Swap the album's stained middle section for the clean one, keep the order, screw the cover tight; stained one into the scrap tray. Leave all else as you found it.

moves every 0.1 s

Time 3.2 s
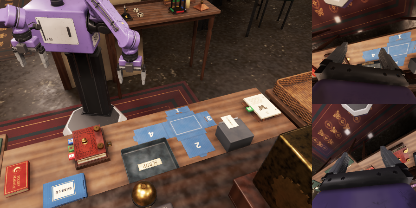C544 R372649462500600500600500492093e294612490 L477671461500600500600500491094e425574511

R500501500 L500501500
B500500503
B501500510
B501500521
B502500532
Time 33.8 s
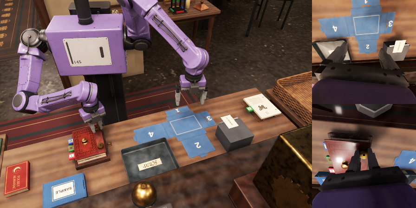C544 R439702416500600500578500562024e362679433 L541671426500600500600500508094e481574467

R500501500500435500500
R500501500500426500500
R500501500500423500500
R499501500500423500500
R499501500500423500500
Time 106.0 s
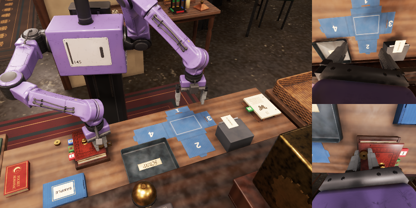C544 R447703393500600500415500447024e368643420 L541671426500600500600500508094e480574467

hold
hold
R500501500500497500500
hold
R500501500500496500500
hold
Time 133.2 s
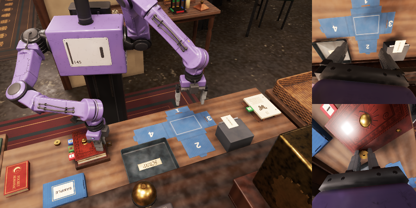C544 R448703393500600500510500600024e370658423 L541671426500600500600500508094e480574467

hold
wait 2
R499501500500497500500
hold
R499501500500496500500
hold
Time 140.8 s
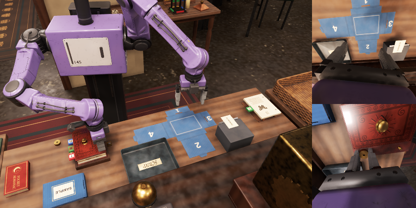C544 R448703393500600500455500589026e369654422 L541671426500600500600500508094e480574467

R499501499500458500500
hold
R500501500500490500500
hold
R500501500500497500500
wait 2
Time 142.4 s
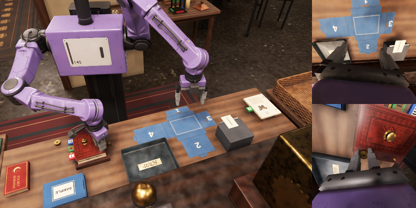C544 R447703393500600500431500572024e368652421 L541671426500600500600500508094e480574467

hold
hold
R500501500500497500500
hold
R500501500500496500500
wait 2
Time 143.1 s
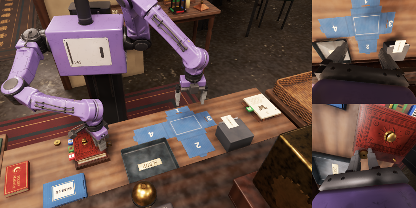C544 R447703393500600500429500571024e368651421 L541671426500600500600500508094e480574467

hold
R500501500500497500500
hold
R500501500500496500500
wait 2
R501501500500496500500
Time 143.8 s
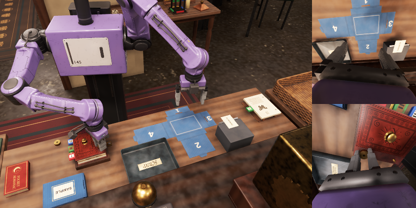C544 R447703393500600500428500569024e368651421 L541671426500600500600500508094e480574467

hold
hold
hold
R500501500499496500500
hold
hold
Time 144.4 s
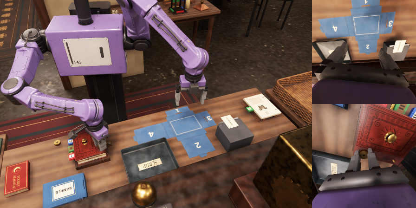C544 R447703393500600500427500568024e368651421 L541671426500600500600500508094e480574467

hold
R500501500500497500500
hold
R500501500500496500500
hold
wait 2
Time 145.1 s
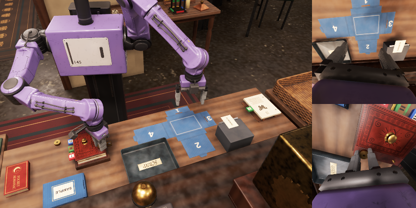C544 R447703393500600500425500567024e368651421 L541671426500600500600500508094e480574467

R500501500500496500500
hold
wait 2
R500501500500497500500
hold
R500501500500496500500
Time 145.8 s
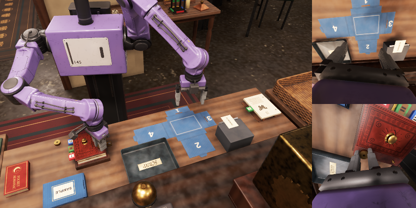C544 R447703393500600500424500565024e368651421 L541671426500600500600500508094e480574467

hold
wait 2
R500501500500497500500
hold
R500501500500496500500
hold
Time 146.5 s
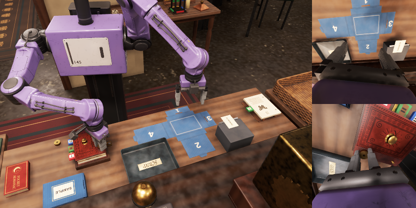C544 R447703393500600500423500564024e368651421 L541671426500600500600500508094e480574467

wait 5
R500501500500497500500
hold
hold
R501501500500497500500
hold
hold
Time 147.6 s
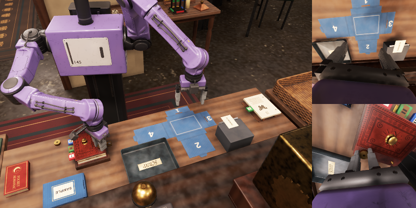C544 R447703393500600500421500562024e368651421 L540671426500600500600500508094e480574467

R500501500500497500500
R500501500500496499500
hold
hold
R500501500500497500500
hold
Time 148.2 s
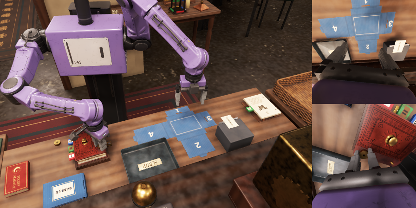C544 R447703393500600500420500560024e368651421 L541671426500600500600500508094e480574467

R500501500500497500500
hold
R500501500500497500500
hold
R500501500500497500500
hold
R500501500500496500500
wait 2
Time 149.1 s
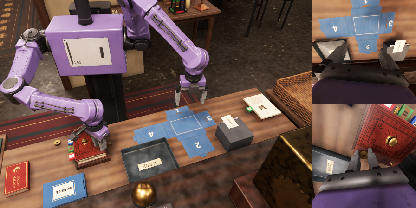C544 R447703393500600500419500558025e368650421 L541671426500600500600500508094e480574467

R501501500499497500500
hold
R501501500500497500500
R501501500500497500500
hold
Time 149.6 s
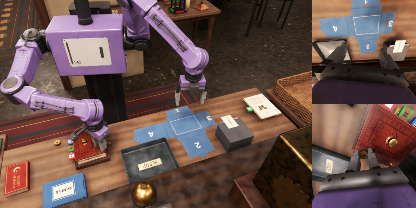C544 R447703393500600500418500557025e368650421 L540671426500600500600500508094e480574467

R500501500500497500500
hold
R500501500500497500500
hold
R500501500500497500500
hold
R500501500500497500500
hold
R500501500500497500500
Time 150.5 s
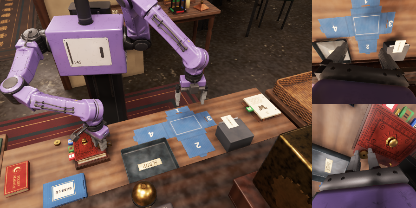C544 R447703393500600500417500555025e368650421 L541671426500600500600500508094e480574467

R500501500500497500500
hold
R500501500500497500500
hold
R501501500500497500500
R501501500500497500500
hold
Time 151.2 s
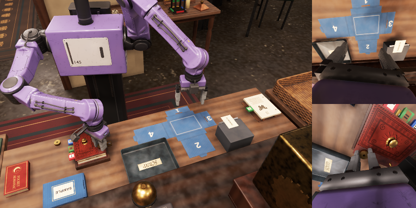C544 R447703393500600500416500554025e368650421 L540671426500600500600500508094e480574467

R500501500500497500500
hold
R500501500500496500500
hold
hold
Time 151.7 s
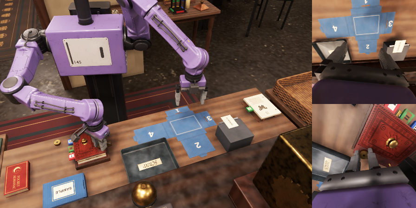C544 R447703393500600500415500552025e368650421 L541671426500600500600500508094e480574467

hold
R500501500500497500500
hold
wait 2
R500501500500497500500
hold
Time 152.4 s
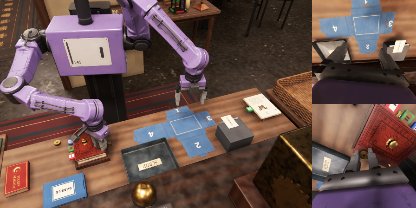C544 R447703393500600500414500551025e368650421 L541671426500600500600500508094e480574467

hold
R500501500500497500500
hold
hold
hold
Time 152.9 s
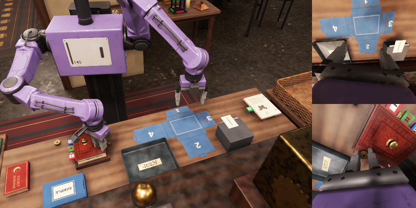C544 R447703393500600500413500550025e368650421 L541671426500600500600500508094e480574467

R500501500500482499500
R500501500500467499500
R500501500500454500500
R500501500500452500500
R500501500500463500500
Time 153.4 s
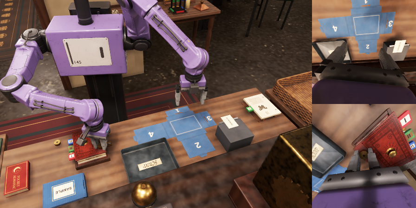C544 R447703393500600500401500512025e368647421 L541671426500600500600500508094e480574467

hold
R500501500500491500500
hold
R500501500500497500500
R500501500500497500500
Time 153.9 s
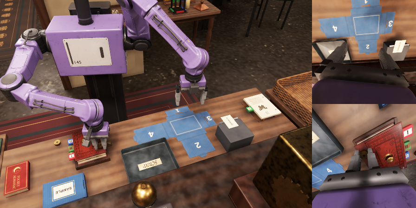C544 R447703393500600500400500495024e368646420 L541671426500600500600500508094e480574467

hold
R500501500500497500500
hold
R500501500500497500500
hold
R500501500499497500500
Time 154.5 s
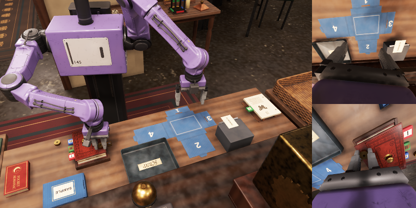C544 R447703393500600500400500493024e368646420 L541671426500600500600500508094e480574467

hold
R500501500500497500500
R500501501500497500500
hold
R500501501500497500500
hold
R500501500500496500500
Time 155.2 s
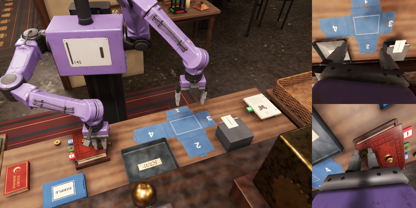C544 R447703393500600500400500492024e368646420 L541671426500600500600500508094e480574467

hold
hold
hold
R500501500500497500500
R500501500500496500500
hold
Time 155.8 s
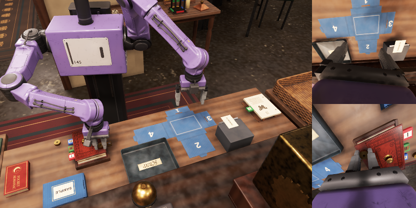C544 R447703393500600500401500490024e368646420 L541671426500600500600500508094e480574467

hold
hold
R500501500500496500500
hold
hold
hold
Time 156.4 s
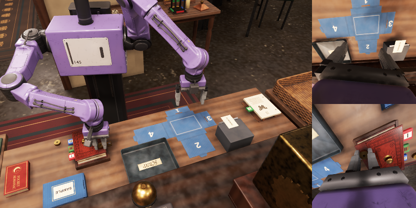C544 R447703393500600500401500488024e368645420 L541671426500600500600500508094e480574467

R500501501500496500500
hold
hold
hold
R500501500500496500500
hold
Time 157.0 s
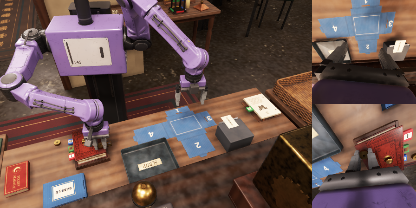C544 R447703393500600500401500487024e368645420 L541671426500600500600500508094e480574467

hold
hold
R500501500500497499500
hold
R500501500500496499500
hold
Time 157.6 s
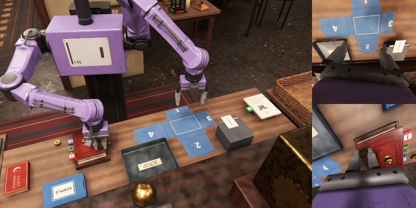C544 R447703393500600500401500485024e368645420 L541671426500600500600500508094e480574467

R500501500500496500500
hold
hold
R500501501500497500500
hold
R500501501500496500500
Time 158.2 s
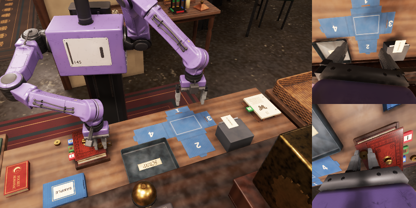C544 R447703393500600500401500483024e368645420 L541671426500600500600500508094e480574467

hold
hold
R500501500500497500500
hold
R500501500500497500500
hold
R500501500500497500500
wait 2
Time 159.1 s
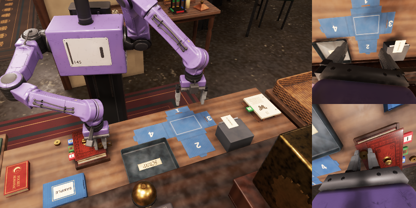C544 R447703393500600500402500481024e368645420 L541671426500600500600500508094e480574467

R500501500500497500500
hold
hold
R500501500500497500500
R500501500500496500500
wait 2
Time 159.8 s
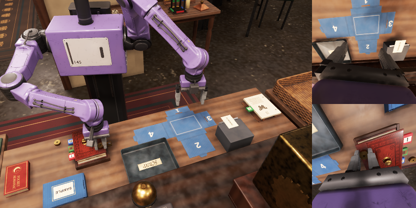C544 R447703393500600500402500479024e368645420 L541671426500600500600500508094e480574467

hold
R500501501499497500500
hold
R500501501500497500500
R500501501500497500500
hold
R500501501500497500500
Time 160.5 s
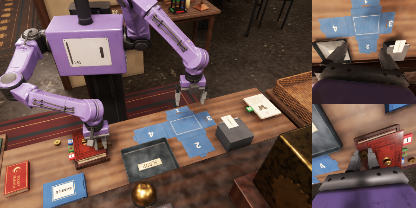C544 R447703393500600500403500478024e368645420 L541671426500600500600500508094e480574467

hold
R500501500500496500500
hold
hold
R500501500500497500500
hold
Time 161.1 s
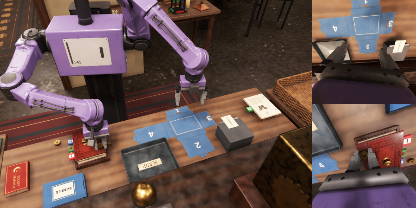C544 R447703393500600500403500476024e368645420 L541671426500600500600500508094e480574467

R500501500500497500500
hold
R500501500500497500500
hold
R500501500500497500500
hold
R500501500500497500500
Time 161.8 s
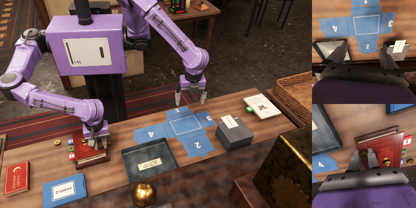C544 R447703393500600500403500474025e368645420 L541671426500600500600500508094e480574467

R500501500500497500500
R500501500500496500500
hold
hold
hold
R500501501500497500500
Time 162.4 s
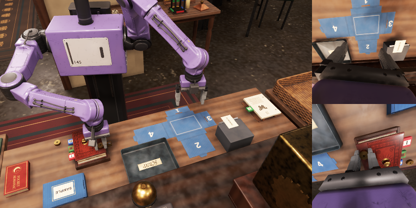C544 R447703392500600500404500472025e368644420 L541671426500600500600500508094e480574467

hold
hold
R500501501500497500500
hold
R500501501500497500500
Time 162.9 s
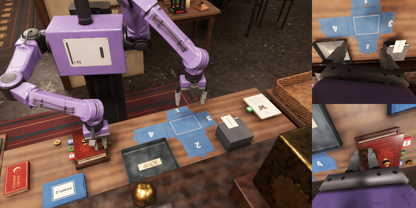C544 R447703393500600500404500471025e368644420 L541671426500600500600500508094e480574467

hold
R500501500500497500500
hold
R500501500500497500500
hold
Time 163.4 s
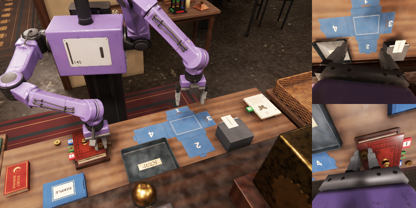C544 R447703393500600500405500470025e368644420 L541671426500600500600500508094e480574467

R500501500500497500500
hold
R500501500500497500500
hold
R500501500500497499500
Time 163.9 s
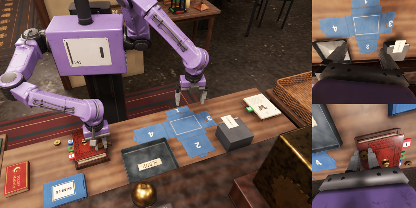C544 R447703393500600500405500468025e368644420 L541671426500600500600500508094e480574467

hold
R500501501500497500500
R500501501500497500500
hold
R500501500500497500500
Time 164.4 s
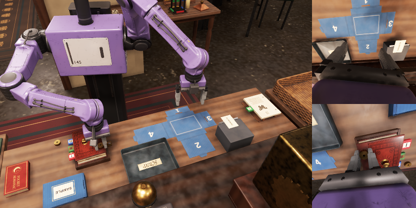C544 R447703393500600500406500467025e368644420 L541671426500600500600500508094e480574467

hold
R500501500500497500500
hold
R500501500500497500500
hold
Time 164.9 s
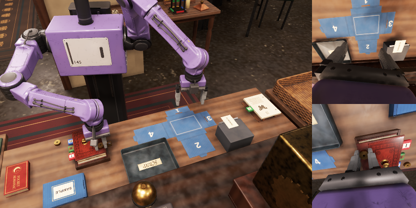C544 R447703393500600500406500466025e368644420 L541671426500600500600500508094e480574467

R500501500500497500500
hold
hold
hold
R500501501500482500500
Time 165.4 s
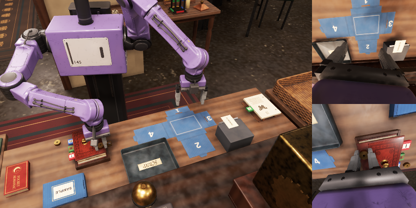C544 R447703392500600500407500464025e368644420 L541671426500600500600500508094e480574467

R500501501500467500500
R500501501500453500500
R500501500500451500500
R500501500500463500500e499496500
R500501500500478500500
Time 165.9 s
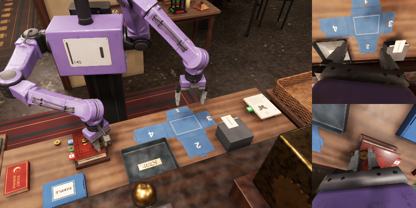C544 R447703393500600500438500422024e368641420 L541671426500600500600500508094e480574467

hold
hold
R500501500500497500500
R500501500500497500500
hold
R500501500500497500500
